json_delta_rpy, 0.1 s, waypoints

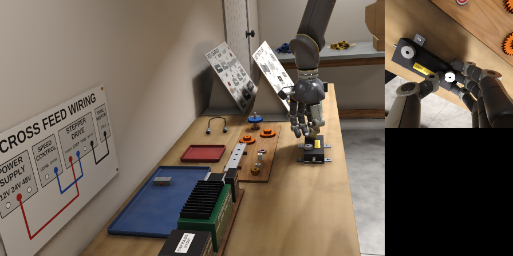R 504 -159 57, 0 -1 -100, 82 -58 0, 20, tips 0 -20 175, 30 15 177, 0 23 178, -30 15 177. Base. Camera -36 990 520, 64 -70 -32, -76 -64 -11

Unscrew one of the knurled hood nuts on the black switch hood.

{"arm": {"position": {"x": 1.7, "y": -1.7, "z": -1.2}, "rotation": {"roll": 0.0, "pitch": 0.0, "yaw": 27.0}, "grip": 0.03, "thumb": {"thumb_x": 0.0, "thumb_y": 7.9, "thumb_z": -3.0}, "index": {"index_x": 0.0, "index_y": -0.1, "index_z": 0.0}, "middle": {"middle_x": 0.0, "middle_y": -8.1, "middle_z": -2.5}, "ring": {"ring_x": 0.0, "ring_y": 0.6, "ring_z": 0.1}}, "base": {"forward": 0.5, "left": 0.0, "turn_left": 0.0}}
